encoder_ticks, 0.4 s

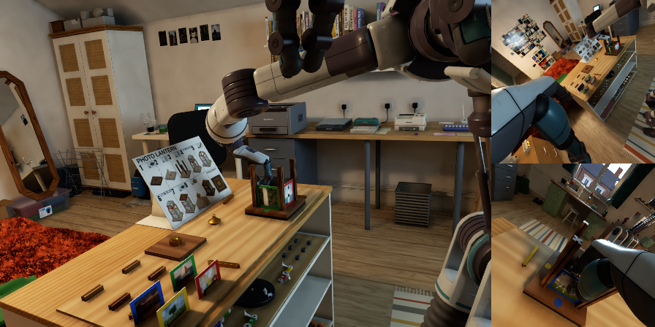R joints 86 5 110 64 -119 -96 132, 492 -638 106, -10 4 -99, -94 32 10, 0, tips 21 48 153, 33 65 154, 9 64 154. L joints 90 127 -56 135 132 -72 -32, 247 454 572, 0 0 -100, -71 70 0, 119, tips 22 14 152, 30 -130 154, 6 -130 154. Torso joints 558. Base. Camera 294 758 568, 17 -95 -25, -98 -16 -8
3021,2105,3298,2773,699,961,3548,0,21,48,153,33,65,154,9,64,154,3068,3491,1411,3585,3554,1226,1678,119,22,14,152,30,-130,154,6,-130,154,558,0,0,2048

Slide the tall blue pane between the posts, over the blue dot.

3020,2105,3298,2772,702,963,3547,0,21,47,153,33,66,154,9,65,154,3067,3490,1412,3586,3554,1226,1679,119,22,14,152,30,-130,154,6,-130,154,558,0,0,2048
